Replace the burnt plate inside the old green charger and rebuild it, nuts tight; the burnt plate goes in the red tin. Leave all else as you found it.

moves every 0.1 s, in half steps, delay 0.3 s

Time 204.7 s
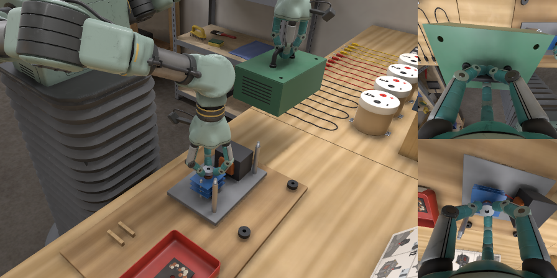C537 R503632399500600500588500548020t500481646i515509646m485510646e445544371 L552584459500600500484500401000t500504646i505495646m495496647e532537526

R496496500500502500500t500508497i491494496m508492496
R496496500500500500500t500500501i499500500m501500500
R496496500499480498500t500499500i501501500m499501500
R496496500499452498500t500498499i502501499m498501499
R496498500500414500500t500497499i503501499m497501499
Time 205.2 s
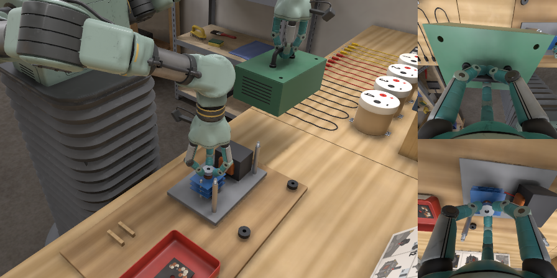C537 R503632399500600500589500545021t500481646i516509646m485511646e445544371 L552584459500600500484500401000t500504646i505495646m495496647e532537526

R496498500500386500500t500496500i503501500m497501500
R496498500500368500500i503501500
R497498499500360500500m497501500
R497498499500358500500t500499500i502501500m497501500
R497498499500358500500t500499500
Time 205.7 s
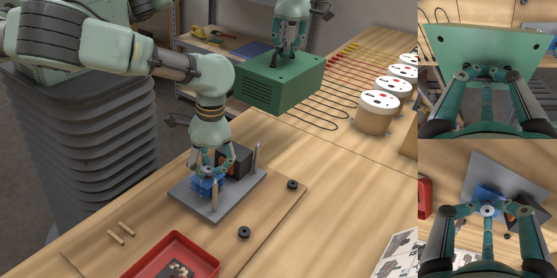C537 R503632399500600500564500577029t500477646i519511646m482512646e444544371 L552584459500600500484500401000t500504646i505495646m495496647e532537526

R496496502500360500500i501501501m498500501
R496496500500360500500
R496496500500360500500
R496498500500358500500
R497498499500358500500
